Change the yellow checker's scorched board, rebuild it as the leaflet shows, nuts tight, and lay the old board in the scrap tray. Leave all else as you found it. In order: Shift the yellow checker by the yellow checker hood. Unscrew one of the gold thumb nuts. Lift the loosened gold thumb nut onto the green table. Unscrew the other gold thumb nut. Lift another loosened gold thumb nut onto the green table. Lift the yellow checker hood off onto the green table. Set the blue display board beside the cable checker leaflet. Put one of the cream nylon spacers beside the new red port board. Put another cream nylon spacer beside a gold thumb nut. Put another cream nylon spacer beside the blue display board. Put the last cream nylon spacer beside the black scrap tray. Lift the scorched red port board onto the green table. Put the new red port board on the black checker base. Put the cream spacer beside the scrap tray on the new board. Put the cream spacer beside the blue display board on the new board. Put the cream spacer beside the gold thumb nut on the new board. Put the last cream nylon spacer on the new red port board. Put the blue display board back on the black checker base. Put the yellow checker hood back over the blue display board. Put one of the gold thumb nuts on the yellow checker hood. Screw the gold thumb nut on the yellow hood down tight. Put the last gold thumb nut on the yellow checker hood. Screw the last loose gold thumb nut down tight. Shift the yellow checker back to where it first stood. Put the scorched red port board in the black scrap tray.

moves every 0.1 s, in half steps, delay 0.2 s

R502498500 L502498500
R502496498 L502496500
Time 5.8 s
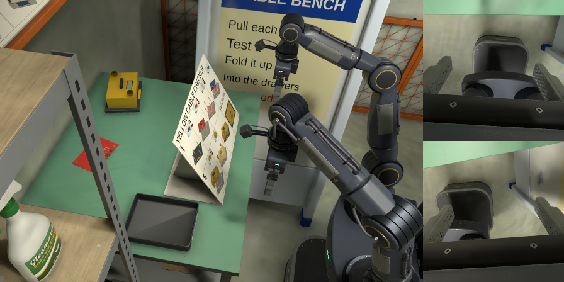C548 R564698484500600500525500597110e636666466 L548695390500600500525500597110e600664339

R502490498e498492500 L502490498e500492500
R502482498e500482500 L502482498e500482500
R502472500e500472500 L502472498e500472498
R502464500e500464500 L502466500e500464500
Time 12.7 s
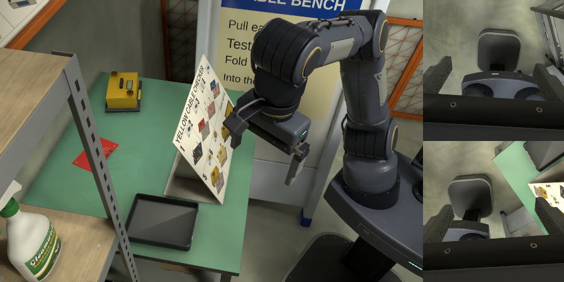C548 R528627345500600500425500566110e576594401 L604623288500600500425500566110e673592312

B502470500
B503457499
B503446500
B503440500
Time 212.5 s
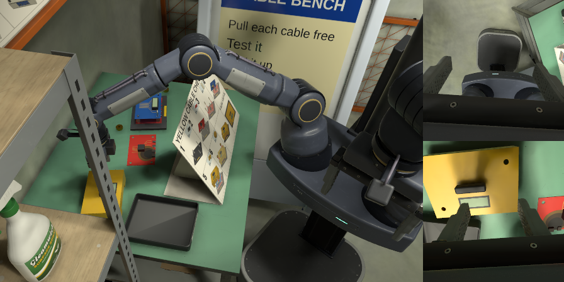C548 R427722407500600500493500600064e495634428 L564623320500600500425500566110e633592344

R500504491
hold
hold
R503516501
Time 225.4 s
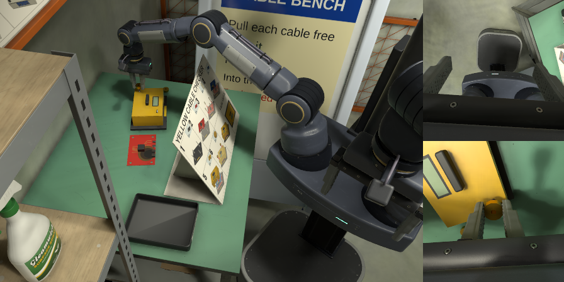C548 R439727516501600500402501520023e505642483 L564623320500600500425500566110e633593344

R502504499
R502504499
R502504499
R503502501
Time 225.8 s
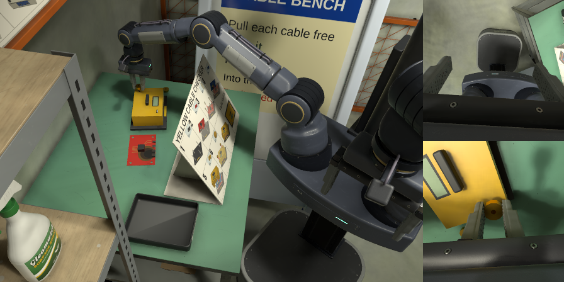C548 R439728516501600500402500520023e505643483 L564623320500600500425500566110e633593344

R504500500
hold
hold
R503500501
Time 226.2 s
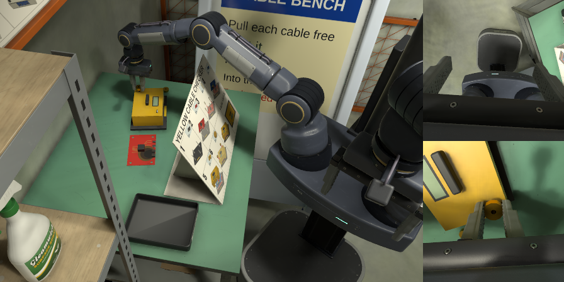C548 R439729516500600500402500520023e505643483 L564623320500600500425500566110e633593344

R503504501
R502504499
R503502501500506500500
R503500501500542500500
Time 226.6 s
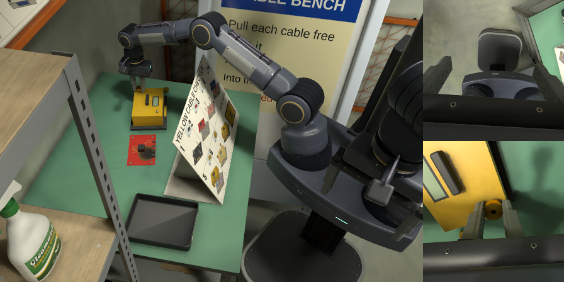C548 R439730516500600500402500521023e504643483 L564623320500600500425500566110e633593344

R503500501501582502500
R503500501501604502500
R503500501500608500500
R503500501500606500500
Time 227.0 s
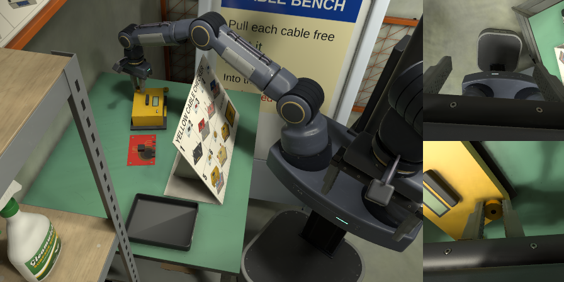C548 R439730516500600500430500571023e504643482 L564623320500600500425500566110e633593344

R503500501500606500500
R503500501500606500500
R503500501500606500500
R503500501500608500500
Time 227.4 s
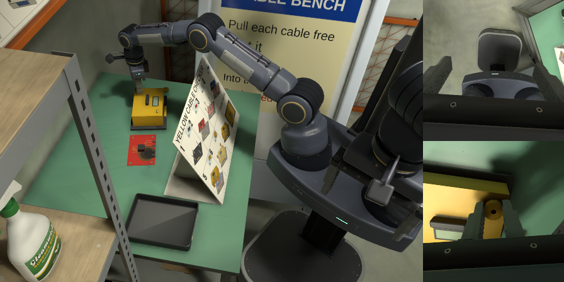C548 R439730516500600500489500599023e502643479 L564623320500600500425500566110e633593344

R503500501502608499500e497502493
R503500501502608499500
R503500501500608500500
R503500501501608502500
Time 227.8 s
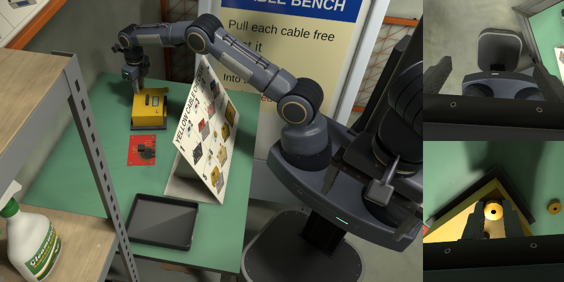C548 R439730516500600500570500572023e501643478 L564623320500600500425500566110e633592344

R503500501502606499500
R503500501500608500500
R502500499500606500500
R502500499502606499500
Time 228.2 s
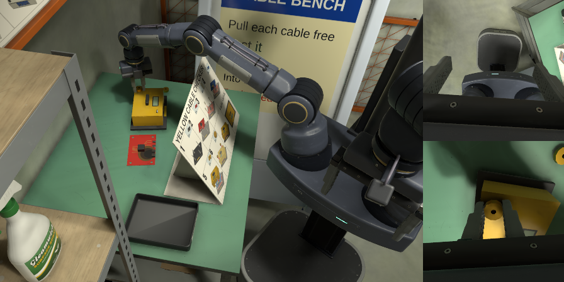C548 R439730516500600500599500512023e500643475 L564623320500600500425500566110e633592344

R502498499503606501500
R502498499500608500500
R502496499500608500500
R502496499501610502500
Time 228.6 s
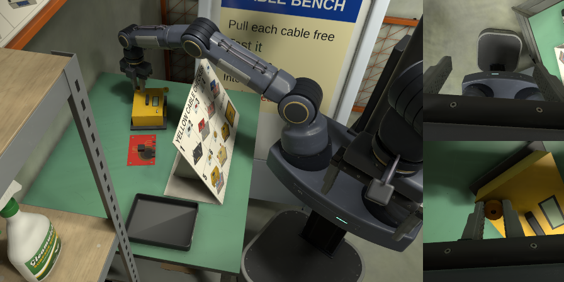C548 R439730516501600500580500440023e498644473 L563623320500600500425500566110e633592344

R502494499501606502500
R502494499500608500500
R502492499500600500500
R503492501503566501500
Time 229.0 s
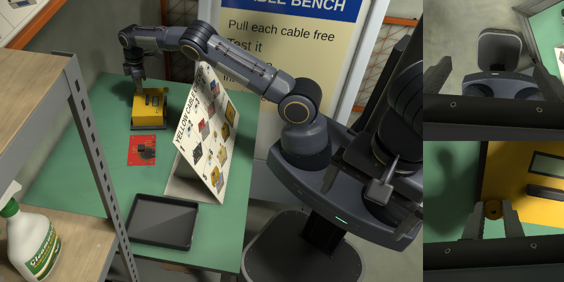C548 R439730516500600499506499400023e497645471 L563623320500600500425500566110e633592344

hold
R503492501500504500500
hold
hold
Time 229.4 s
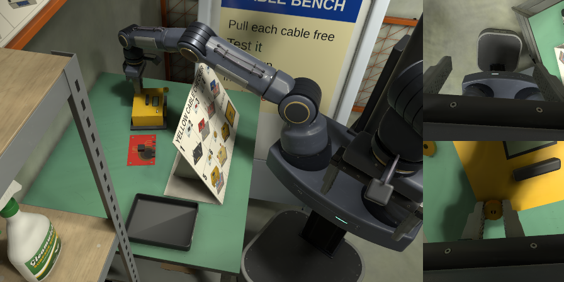C548 R439730516500600500486500401023e496645470 L563623320500600500425500566110e633592344

R502492499500500500510
R502492499501500502509
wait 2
R504502500499492498500
R504502500499454498500
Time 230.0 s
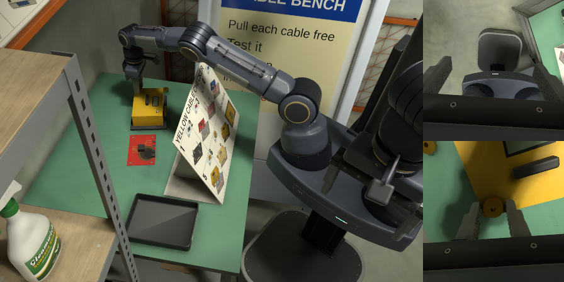C548 R439729516500600500486500401032e497644469 L564623320500600500425500566110e633592344

R503500501500410500500
R503498501500388500500
R504498500500386500500
R504498498500384500500
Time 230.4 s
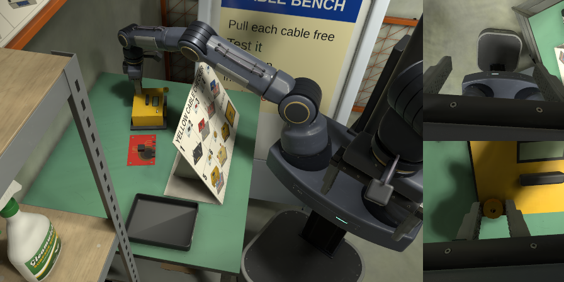C548 R439729516500600500528500404032e497644471 L563623320500600500425500566110e633592344

R503498501500382500500
R503498501500386500500
R503498501500386500500
R502498499500384500500
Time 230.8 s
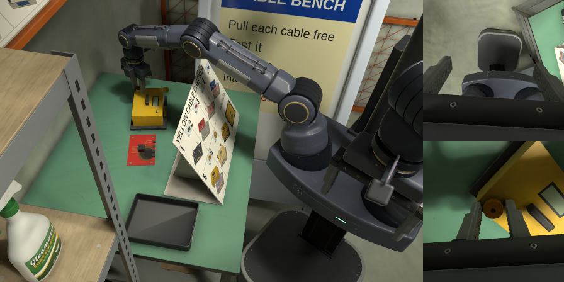C548 R439730516500600501594500466032e499643473 L564623320500600500425500566110e633592344

R504498500499386498500
R504498498499384498500
R503498501500384500500
R503498501498386501500
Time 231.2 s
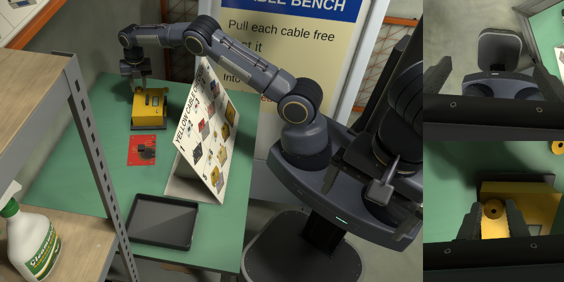C548 R439730516500600500593500538032e500643476 L564623320500600500425500566110e633592344

R503498501500386500500
R503498501500384500500
R502498499500386500500
R504498498500384500500
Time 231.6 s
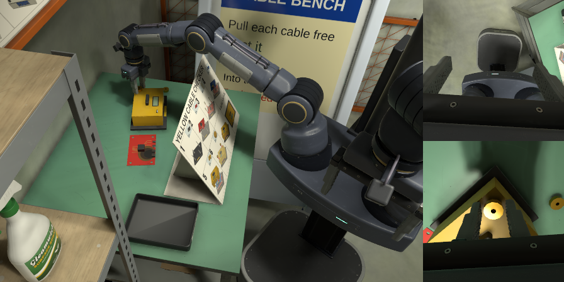C548 R439730516500600500534500594032e502642479 L564623320500600500425500566110e633592344

R504498498500384500500
R503496501500386500500
R503498501500386500500
R503498501500384500500
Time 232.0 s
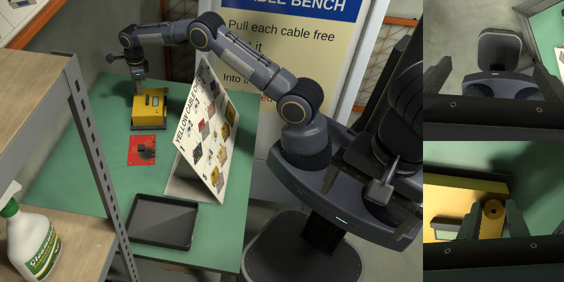C548 R439730516500600500444500583032e503642481 L564623320500600500425500566110e633592344

R502498499500384500500
R503498501500384500500
R503498501500384500500
R502498499500384500500
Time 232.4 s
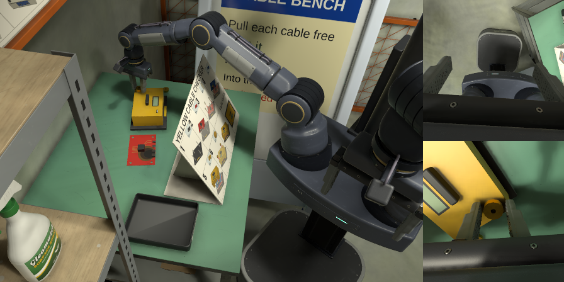C548 R439730516500600500403500525032e505643484 L564623320500600500425500566110e633592344

R504498498500390500500
R504498500500428500500
hold
R503498501500496500500
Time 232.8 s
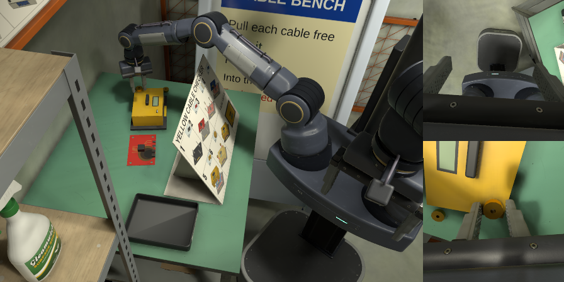C548 R439730516500600500414500449032e506643486 L564623320500600500425500566110e633592344

R502498499500500500468
hold
hold
hold
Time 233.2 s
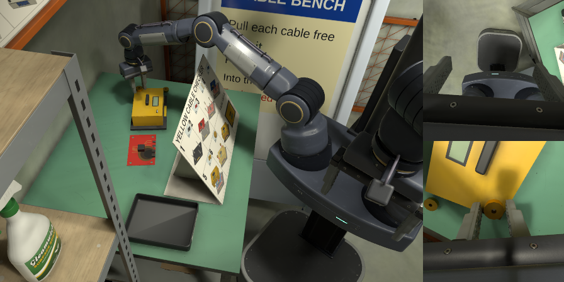C548 R439730516500600500417500445032e506644486 L564623320500600500425500566110e633592344

hold
hold
R503498501498508501500
R503498501498546501500
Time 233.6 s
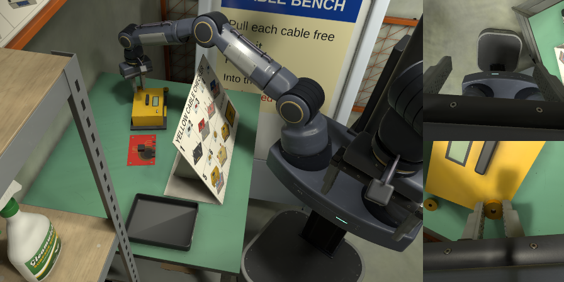C548 R439730516500600500417500445023e506644486 L564623320500600500425500566110e633592344

R503498501500588500500
R503498501500612500500
R502498499500616500500
R502498499500614500500
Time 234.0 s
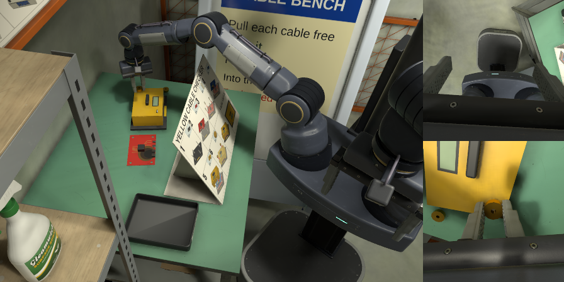C548 R439730516500600500401500484023e505643484 L564623320500600500425500566110e633592344

R502498499500614500500
R503498501502618499500
R503498501502614499500
R503498501500614500500
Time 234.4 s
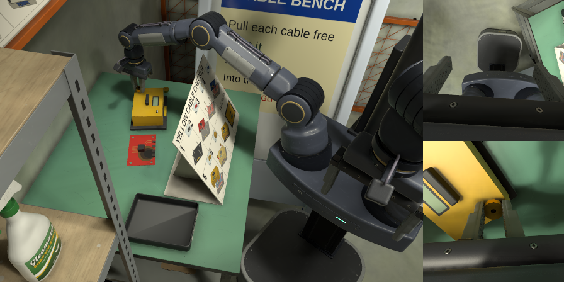C548 R439730516500600499422500563023e503643482 L564623320500600500425500566110e633592344

R503498501500614500500
R503498501502614499500
R503498501502614499500
R503498501500616500500
